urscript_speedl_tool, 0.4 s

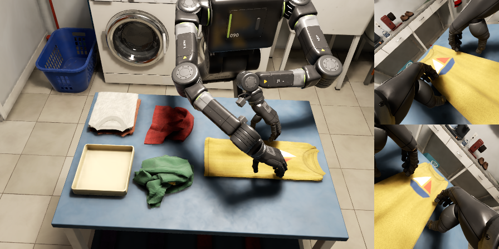R 290 981 716, 1 100 0, 99 -1 13, 54, tips 15 12 124, 21 81 126, 4 82 125, -12 81 121, -27 84 109. L 297 979 870, -7 99 -14, -88 0 48, 53, tips 15 -13 125, 21 -81 125, 4 -81 125, -13 -82 121, -28 -84 109. Base. Camera 1034, 1 73 69, 100 -2 0

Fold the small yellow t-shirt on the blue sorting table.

speedl(in_tool([0.000, -0.001, 0.012, 0.00, 0.00, 0.00]), a=5) # right
rq_move(111) # right
set_thumb([0.000, 0.000, 0.000]) # right
set_index([0.000, 0.000, 0.000]) # right
set_middle([0.000, 0.000, 0.000]) # right
set_ring([0.000, 0.000, 0.000]) # right
set_little([0.000, 0.000, 0.000]) # right
speedl(in_tool([0.001, -0.001, 0.014, 0.00, 0.00, -0.01]), a=5) # left
rq_move(112) # left
set_thumb([0.000, 0.000, 0.000]) # left
set_index([0.000, 0.000, 0.000]) # left
set_middle([0.000, 0.000, 0.000]) # left
set_ring([0.000, 0.000, 0.000]) # left
set_little([0.000, 0.000, 0.000]) # left
set_base([0.000, 0.000, 0.000])
